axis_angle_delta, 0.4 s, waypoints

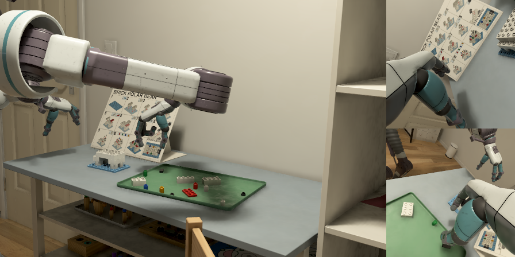R 616 -298 132, 1 1 -100, -19 98 1, 39, tips 22 17 153, 22 98 154, 8 54 91. L 679 148 142, 40 26 -88, -84 48 -24, 119, tips 22 14 152, 30 -130 154, 6 -130 154. Camera -1048 -1081 567, 92 34 -20, 35 -94 3

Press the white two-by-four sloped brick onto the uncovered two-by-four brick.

right position: -1.6 -12.4 -3.4; rotation: -0.06 0.03 1.00 12.5; gripper: 4.9; thumb: 0.0 -0.7 0.0; index: 0.0 0.8 0.0; middle: 0.0 0.0 0.1
left position: 0.0 0.0 -0.1; rotation: 0.77 0.45 0.46 0.1
